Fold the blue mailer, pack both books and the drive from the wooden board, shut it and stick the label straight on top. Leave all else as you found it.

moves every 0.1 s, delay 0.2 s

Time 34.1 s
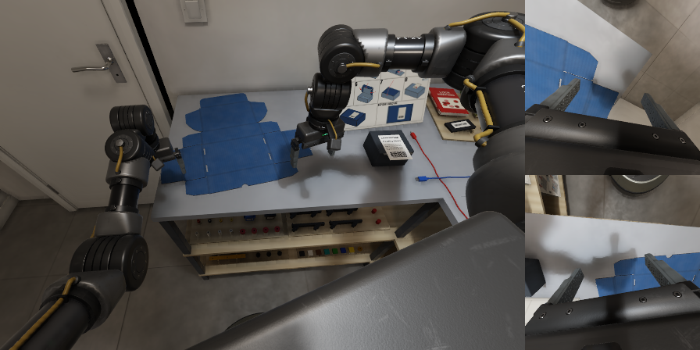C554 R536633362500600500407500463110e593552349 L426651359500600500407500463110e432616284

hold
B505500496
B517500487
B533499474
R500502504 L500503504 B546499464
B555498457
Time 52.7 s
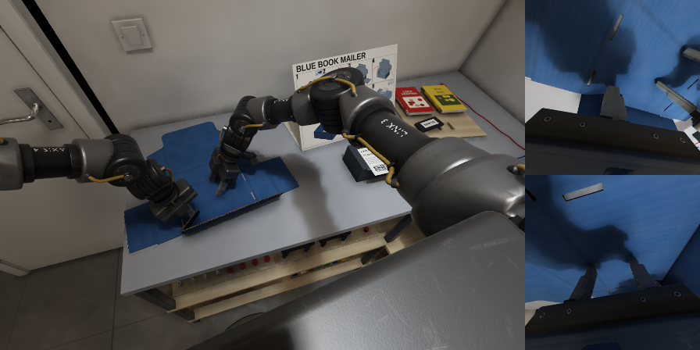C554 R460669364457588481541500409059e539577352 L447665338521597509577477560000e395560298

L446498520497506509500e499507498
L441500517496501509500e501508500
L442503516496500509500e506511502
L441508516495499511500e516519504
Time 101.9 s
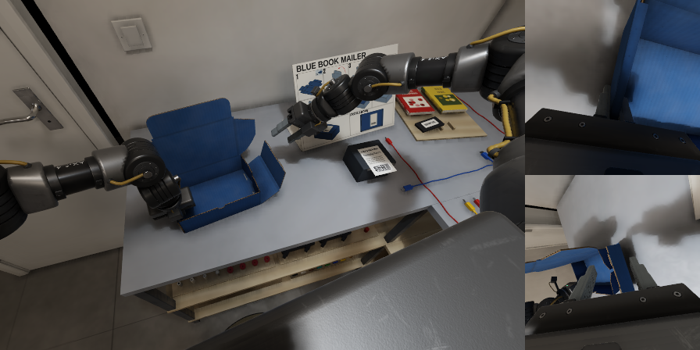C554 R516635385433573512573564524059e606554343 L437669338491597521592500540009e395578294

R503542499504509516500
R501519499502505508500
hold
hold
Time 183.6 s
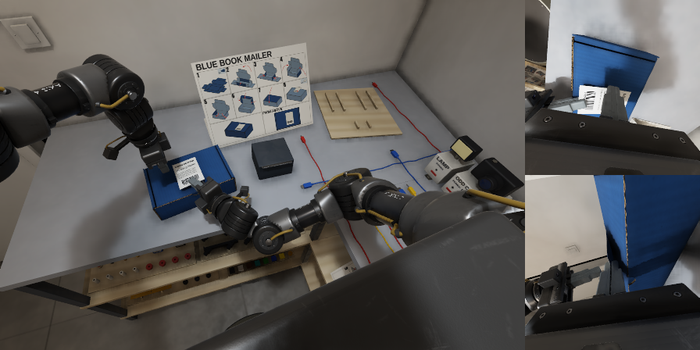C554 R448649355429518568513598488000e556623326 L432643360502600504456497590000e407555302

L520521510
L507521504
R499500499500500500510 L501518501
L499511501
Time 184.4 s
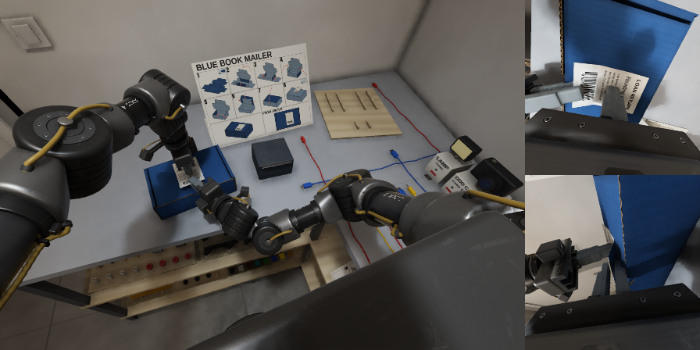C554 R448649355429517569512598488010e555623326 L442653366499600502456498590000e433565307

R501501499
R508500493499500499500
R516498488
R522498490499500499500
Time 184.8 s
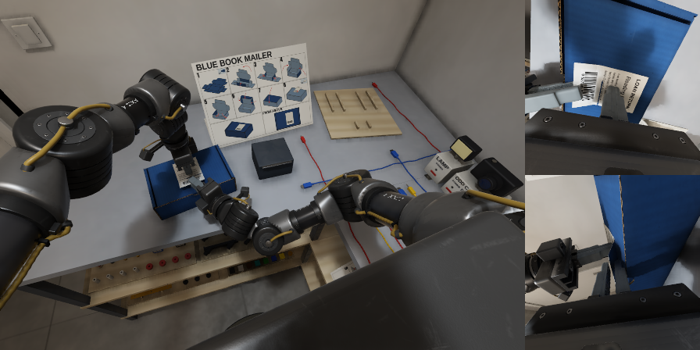C554 R448649355430517569512599488010e555624326 L443653366499600502456497590000e434565307

R522499497
R518505503 L500505500
R513510505 L500505500500500500540
R506509504 L500505500500500500540
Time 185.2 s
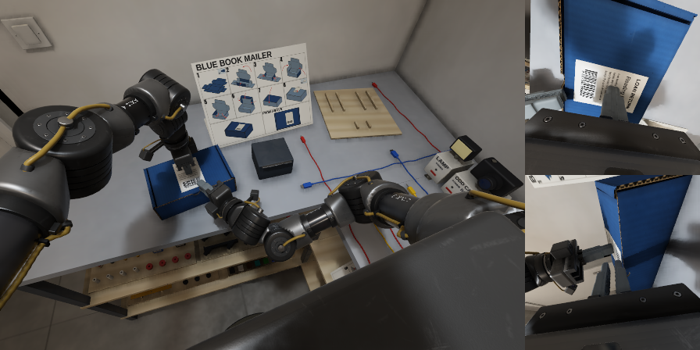C554 R456649352430519569514598487010e561624325 L442653366499600503456497590000e433565307

L500504500499500500540
R504506503 L500504500499500499540
L501504500499500499540
L499504501500500500540
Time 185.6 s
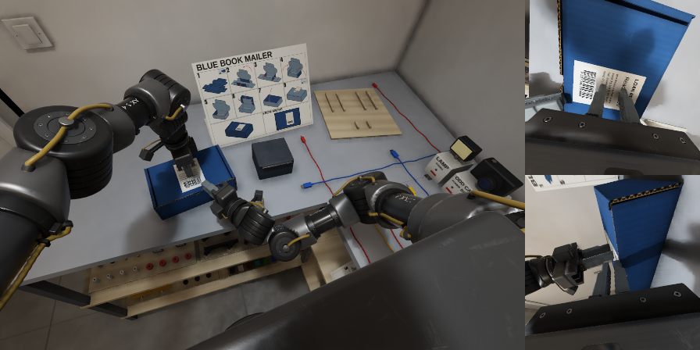C554 R458650352429517568512599488009e564624325 L443653366499600502456497590031e434565307

L498504502500500500539
hold
hold
hold
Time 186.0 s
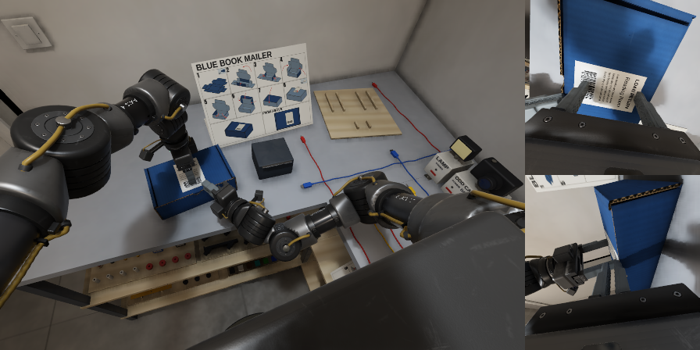C554 R458650352429517568512599488009e564624325 L442653367499600503456497590089e433565307

hold
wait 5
R503503502 L501501499
R506490501e504493507 L500485499
R512476499499500498540e510489511 L497468497500501500518
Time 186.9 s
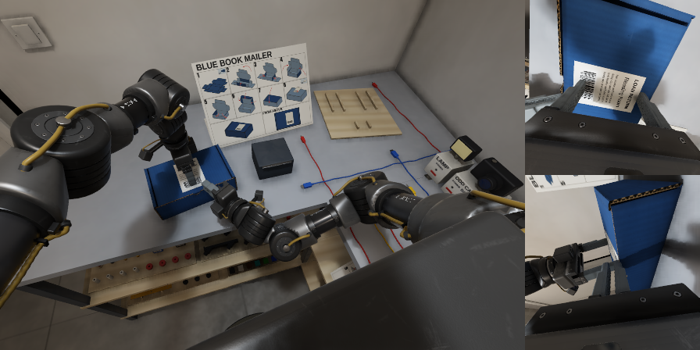C554 R458650352429517568512599488009e565624325 L442653366499600503456497590092e433565307

R525468498499500499540e523486511 L488457489502503498500
R538473497500500499540e536487506 L479459478504505496500e425465486
R547476498501500499540e545486503 L469460470506507495500e415462475
R550477499501500500540e549483501 L465461465507508494500e418462467
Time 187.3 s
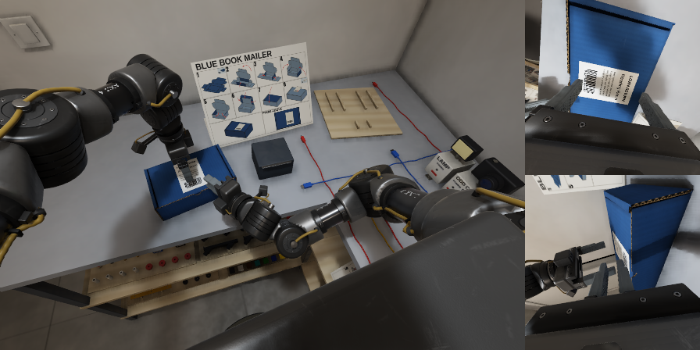C554 R463642351429519568513598486024e569621327 L441643364499600503458497591109e423557306

R552477500500500501540e550480499 L464462462506509494500e423468460
R552477500500500501540e550477497 L465462463506508493500e431475456
R537484499500500500528 L475473473504506495500
R516492499 L488488487
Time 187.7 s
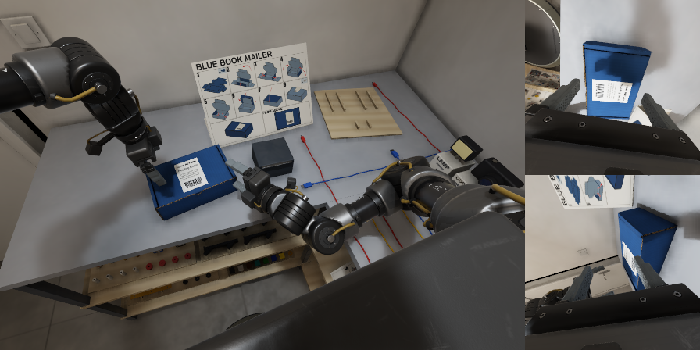C554 R482633351429519568514598487082e588614328 L429628352507599512466491594110e392544295

hold
R500501503
L500501501500500500500
hold
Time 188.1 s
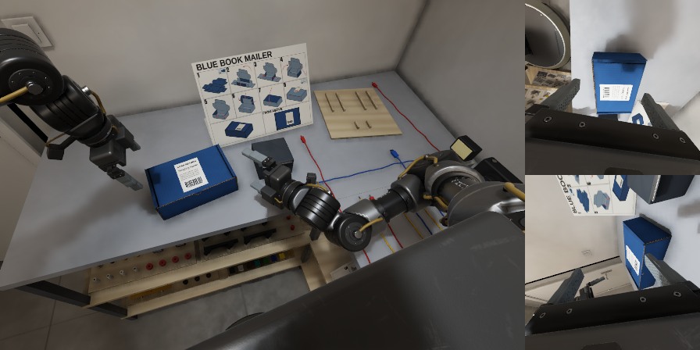C554 R491629351429520568514598487110e597610328 L422621345512598515471489595110e380540287

hold
hold
L500500501
hold
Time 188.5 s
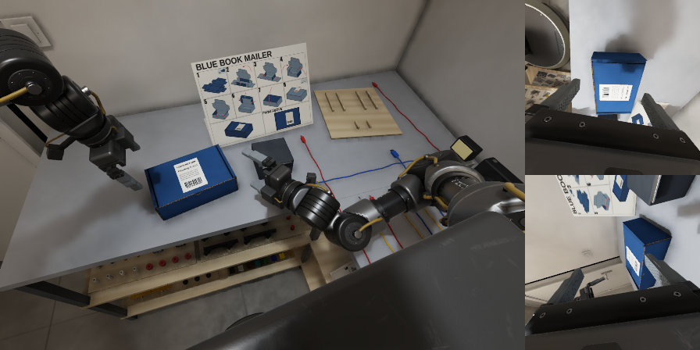C554 R491629351429519568514598487110e597610328 L422621345512598515471488595110e379540286

hold
hold
hold
hold
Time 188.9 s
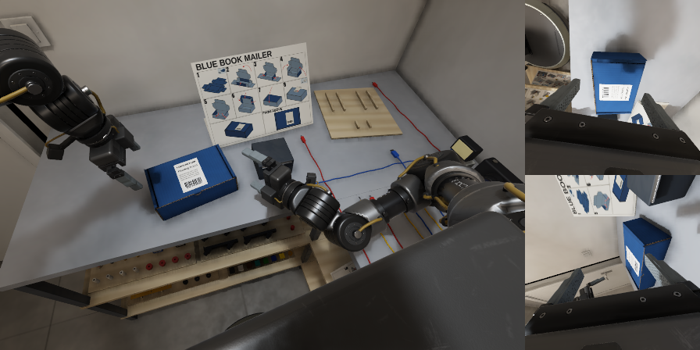C554 R491629351429519568514598486110e597610328 L422621345512598515471489595110e379540286

hold
hold
hold
hold
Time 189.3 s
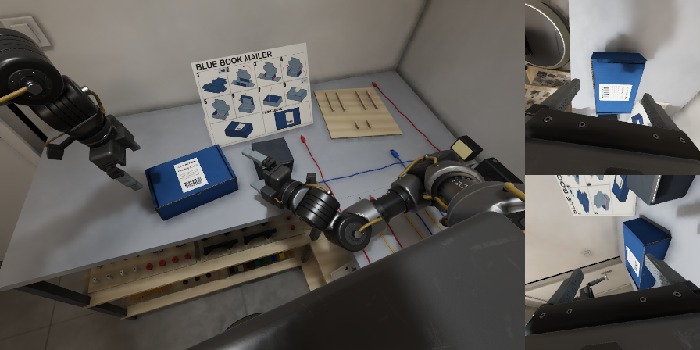C554 R491629351429519568514598487110e597610328 L422621345512598515471489595110e380540286

hold
hold
hold
hold
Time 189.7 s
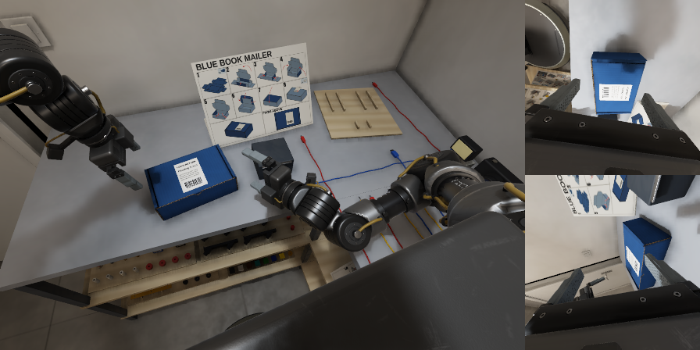C554 R491629351429519568514598487110e597610328 L422621345512598515471489595110e380540286

done
